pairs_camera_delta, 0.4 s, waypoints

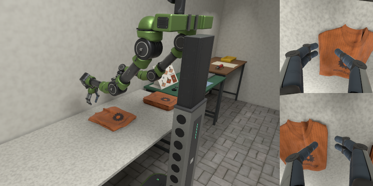R -217 -1 1921, -10 91 41, 62 -27 74, 44, tips 0 -31 145, 12 30 147, -12 30 147. L -394 75 1706, -10 91 40, 62 -26 74, 43, tips 0 31 146, 12 -30 147, -12 -30 146. Base. Camera 1670, 3 -93 -36

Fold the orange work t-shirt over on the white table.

R: position x=-6 y=+3 z=+6 rotation rx=-0.1 ry=-0.2 rz=-0.1 grip=+1 thumb thumb_x=+0 thumb_y=+1 thumb_z=+0 index index_x=+0 index_y=-1 index_z=+0 middle middle_x=+0 middle_y=-1 middle_z=+0 | L: position x=-6 y=+3 z=+6 rotation rx=-0.2 ry=+0.1 rz=-0.3 grip=+1 thumb thumb_x=+0 thumb_y=+0 thumb_z=+0 index index_x=+0 index_y=+0 index_z=+0 middle middle_x=+0 middle_y=+0 middle_z=+0
